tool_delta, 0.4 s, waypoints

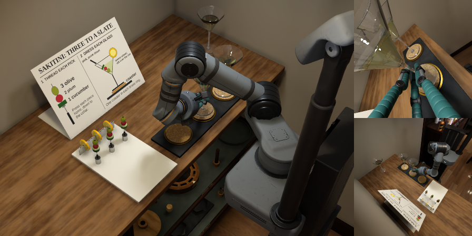R 115 1286 1323, 47 50 73, 84 0 -55, 15. Camera 1369, 1 73 69, 100 -1 0

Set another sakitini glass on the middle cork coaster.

R491499504500500500495
